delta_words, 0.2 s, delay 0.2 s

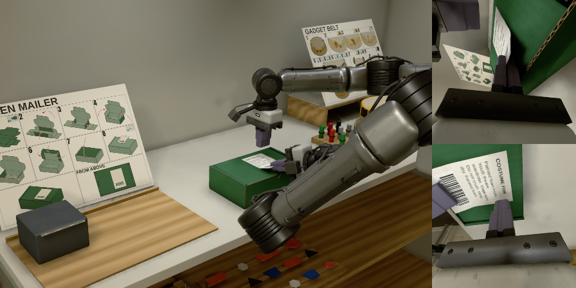R 147 558 1385, 0 100 -1, -63 1 78, 0. L 182 588 1293, -71 34 62, 21 94 -27, 0. Base. Camera 673, 1 38 93, 100 -2 0

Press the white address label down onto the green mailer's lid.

R left 21 down 25 near 19 tipaway 0 L right 0 close 1 B500500500
